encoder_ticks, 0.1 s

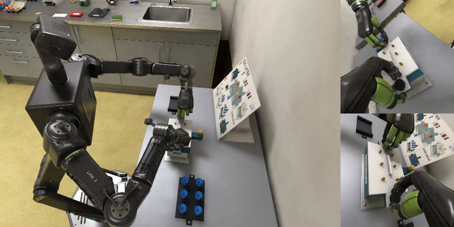R joints 67 53 -69 118 65 -64 23, 459 -137 119, -1 0 -100, 76 65 -1, 19, tips 15 30 124, 25 63 126, 7 65 125, -10 40 59, -21 40 53. L joints 68 23 -58 71 96 -87 -62, 516 60 118, 0 0 -100, 26 97 0, 38, tips 15 -20 124, 24 -73 125, 7 -73 125, -10 -40 66, -21 -39 59. Torso joints 452. Base. Camera 333 -746 938, 11 71 -70, 99 -14 1
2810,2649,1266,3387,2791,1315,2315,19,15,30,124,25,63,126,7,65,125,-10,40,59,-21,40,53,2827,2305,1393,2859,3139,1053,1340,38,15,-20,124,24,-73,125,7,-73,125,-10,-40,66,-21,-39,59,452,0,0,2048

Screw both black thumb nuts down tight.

2800,2604,1262,3447,2604,1164,2652,4,18,50,118,22,51,122,5,55,121,-10,41,58,-21,40,53,2826,2304,1391,2858,3137,1054,1339,38,15,-21,125,24,-75,126,7,-73,125,-10,-40,66,-21,-39,59,452,0,0,2048
